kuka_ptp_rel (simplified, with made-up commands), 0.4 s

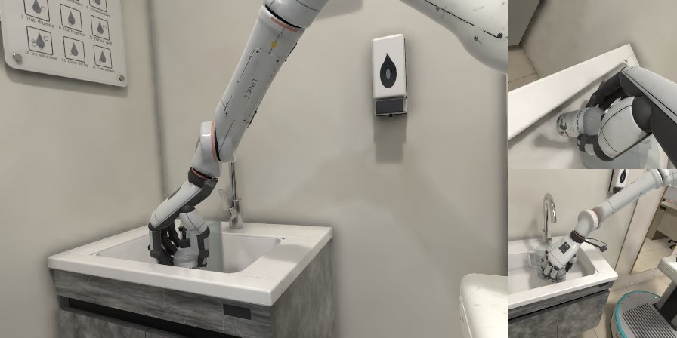R joints 23 38 94 32 23 -88, 709 -230 100, -1 -28 -96, 93 36 -11, 49, tips 22 32 176, 30 103 178, 5 101 178, -18 95 173, -39 99 155. Torso joints 458. Camera 225 355 350, 45 -89 -6, -89 -45 -6

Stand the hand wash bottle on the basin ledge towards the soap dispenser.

PTP_REL {A1 -1.96, A2 -7.18, A3 4.02, A4 -18.41, A5 -1.44, A6 28.17}
GRIP(34.2)
